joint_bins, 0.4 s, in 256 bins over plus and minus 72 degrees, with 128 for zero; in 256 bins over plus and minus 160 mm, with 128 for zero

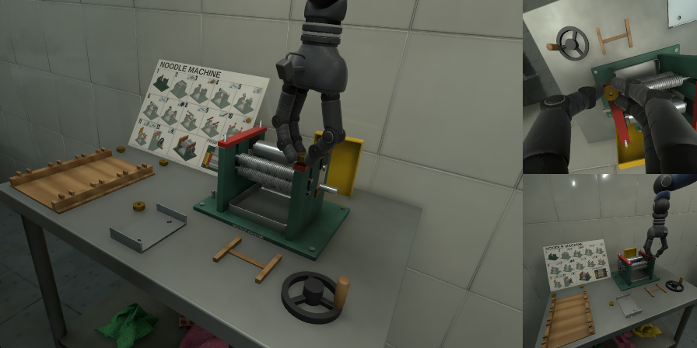R joints 84 75 -105 109 -72 -8 81, 592 -558 998, 0 0 -100, 74 67 0, 12, tips 0 -20 176, 15 12 178, -15 18 177. Torso joints 920. Camera 60 -483 1193, 91 -1 -42, 3 -100 8

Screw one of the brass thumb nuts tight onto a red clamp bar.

125 128 132 128 127 128 201 0 128 128 128 128 128 128 128 128 128 129
